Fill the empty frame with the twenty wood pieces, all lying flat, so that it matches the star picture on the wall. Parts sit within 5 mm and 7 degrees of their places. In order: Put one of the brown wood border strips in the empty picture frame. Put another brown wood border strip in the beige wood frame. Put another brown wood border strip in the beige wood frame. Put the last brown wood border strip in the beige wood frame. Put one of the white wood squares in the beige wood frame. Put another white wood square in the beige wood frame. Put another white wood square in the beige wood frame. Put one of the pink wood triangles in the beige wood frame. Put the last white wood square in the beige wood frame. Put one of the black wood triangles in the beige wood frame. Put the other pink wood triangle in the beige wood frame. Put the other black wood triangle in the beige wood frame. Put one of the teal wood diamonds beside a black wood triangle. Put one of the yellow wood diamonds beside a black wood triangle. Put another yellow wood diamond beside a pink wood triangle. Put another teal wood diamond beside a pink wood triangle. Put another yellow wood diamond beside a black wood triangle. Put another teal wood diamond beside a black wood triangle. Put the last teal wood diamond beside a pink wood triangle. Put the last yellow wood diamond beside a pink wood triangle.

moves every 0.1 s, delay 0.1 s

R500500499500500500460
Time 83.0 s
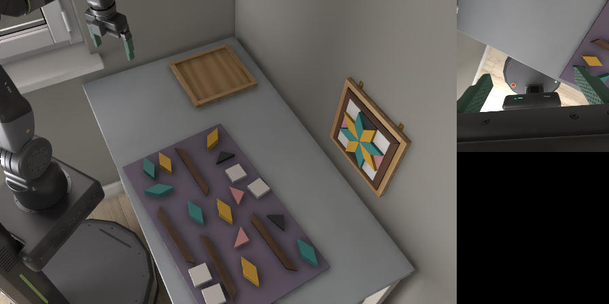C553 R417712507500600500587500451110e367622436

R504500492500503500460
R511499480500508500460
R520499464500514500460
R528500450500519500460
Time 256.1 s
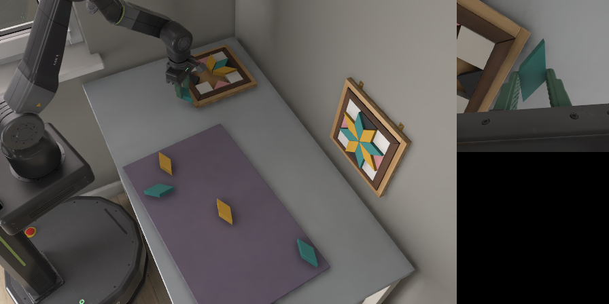C553 R462774530499600499457499410034e405648502

R519499559501494500500
R519499558501494500500
R516500552501495500500
R513500542501496500500
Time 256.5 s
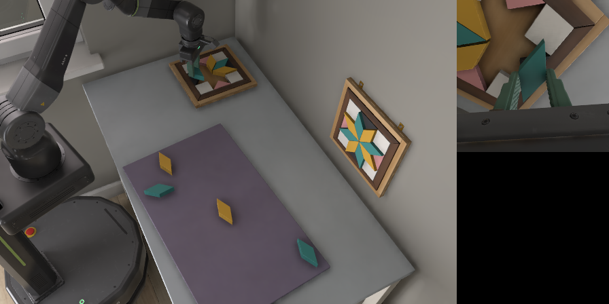C553 R470774556500600499465499406034e409659515

R509500529501497500500
R506501517500498499500
R502501507500499499500
hold
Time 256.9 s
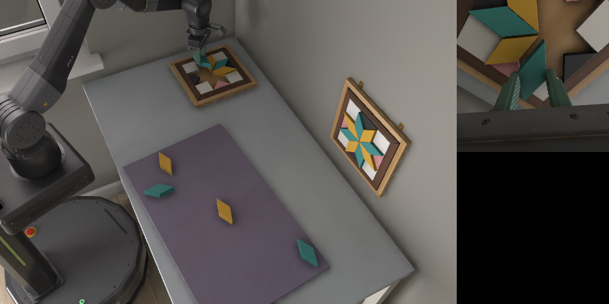C553 R474774570500600500470500405034e411668522

R500499499
hold
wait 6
R499499499
R499498498
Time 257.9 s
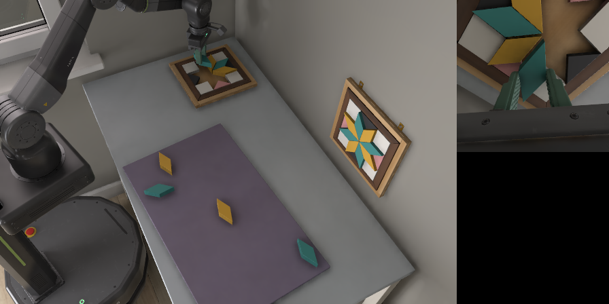C553 R474775571500600500470500405034e411668522

hold
R500499499
hold
R499500499
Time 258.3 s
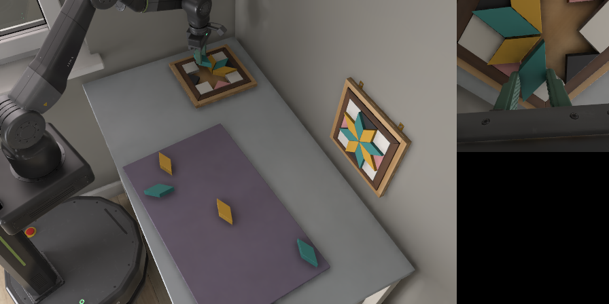C553 R474774571500600500470500405034e411668522

R499503497
R500506496
R500507497
R500506499
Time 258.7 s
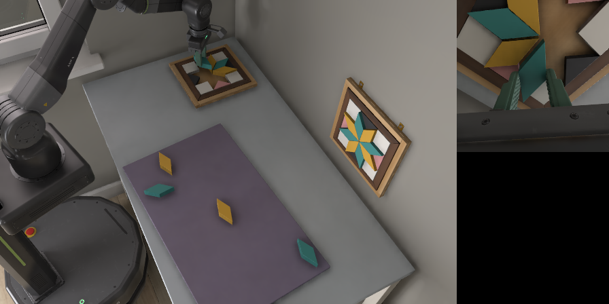C553 R474776570500600500470500405034e411668522

R500505500
R502504500
R501504500
R500505500
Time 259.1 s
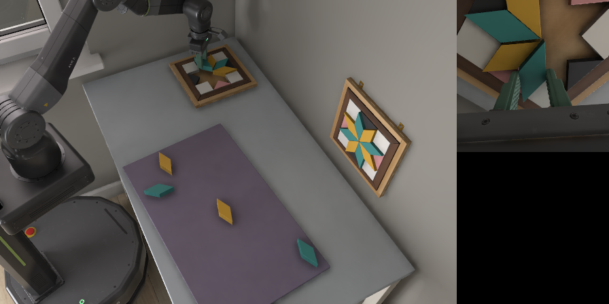C553 R475779570500600500470500405034e412670523

R497507502
R495508504
R496506503
hold
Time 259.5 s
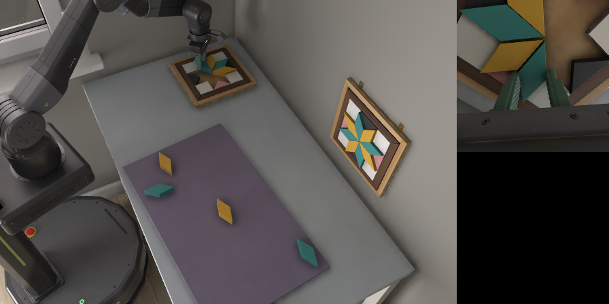C553 R474782571500600500470500405034e412672524

hold
hold
R500499499500500500510
R500499499500500500506
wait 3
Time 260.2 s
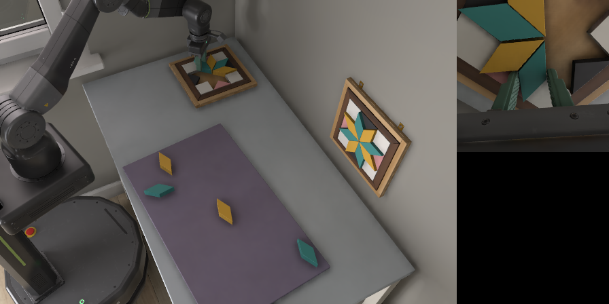C553 R474783571500600500470500405044e412672525

hold
hold
hold
R498488495
R496478487501501500500
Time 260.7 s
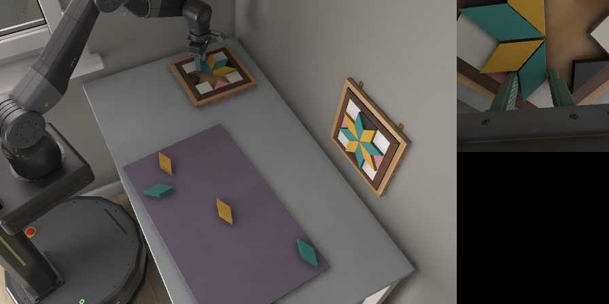C553 R474783571500600500470500405040e412672525

R492480467501503500500
R488491446500504500506
R486497436500505500500
R485499435500505500500
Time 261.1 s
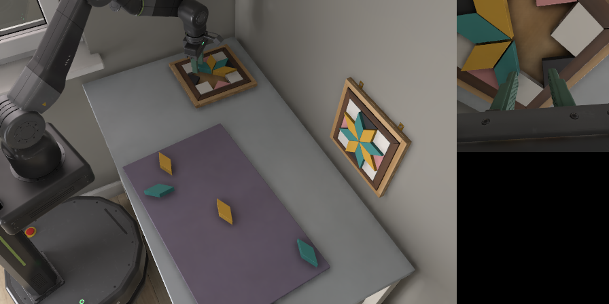C553 R471776558500600500467500406040e410661516

R485499435499505500500
R485499436499506500500
R485499436499506500500
R485500435500505500500
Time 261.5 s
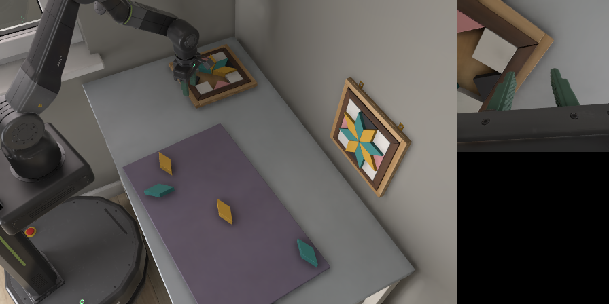C553 R465776530500600501459501409046e408649502

R485500435500505500500
R485499436499506501500
R485499436499505501500
R485499436499505500500
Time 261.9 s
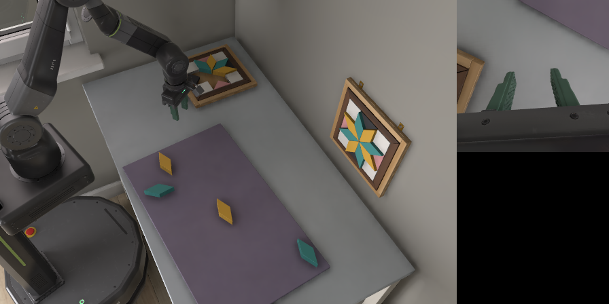C553 R459776501500600501452501412046e406642488

R484499436499505500500
R485500438499505500500
R487501444499505500500
R489503454499504500500
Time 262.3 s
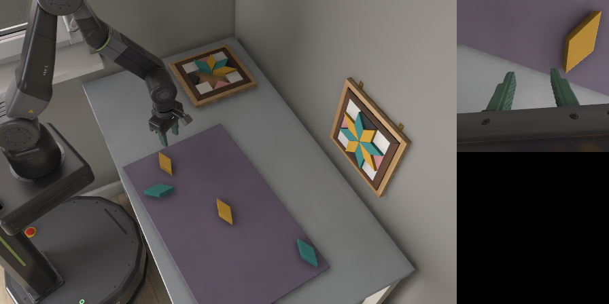C553 R453776474500600501445500416046e406638474

R493506469499503500500
R497509484
R498506494
hold
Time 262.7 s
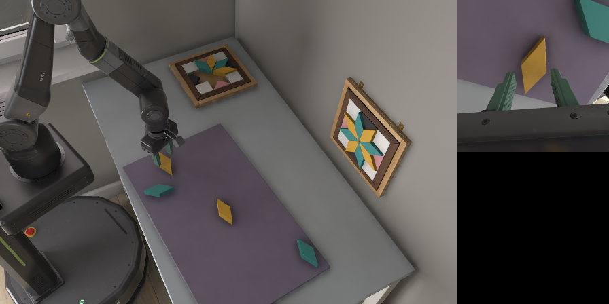C553 R450779459500600500442500419046e408638467

hold
hold
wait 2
R499500501
hold
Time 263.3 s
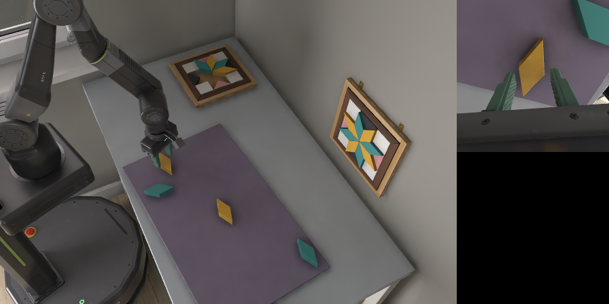C553 R450779459500600500442500419046e408638467

hold
hold
R499506500
R499512501500501499460
R499510501500501500460
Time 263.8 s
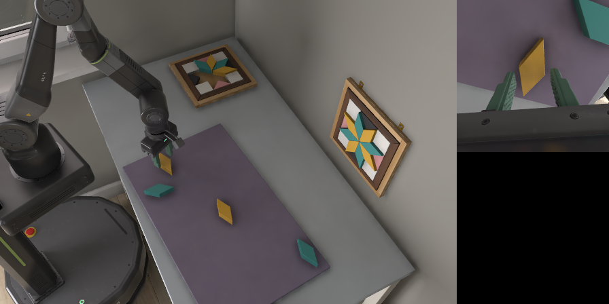C553 R450780459500600500442500419046e409639467

R499503500500500500460
R499499500500500500460
R499499500
hold
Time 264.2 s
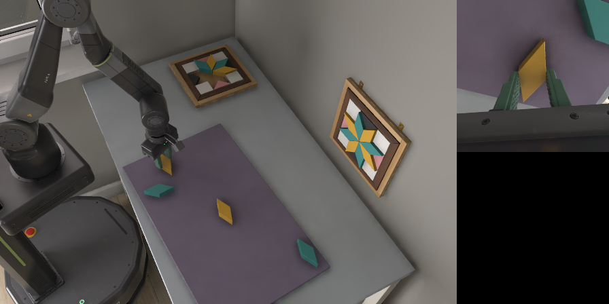C553 R450783459500600500441500419034e412640468

hold
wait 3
R499486502
R501474509500498500500
R506476531500490499500
